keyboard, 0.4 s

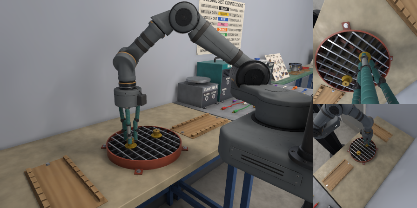R -104 369 742, 1 100 -1, -86 0 -51, 28. Base. Camera 440, 0 30 95, 100 1 0

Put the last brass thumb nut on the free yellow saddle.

> i1 e44 x27
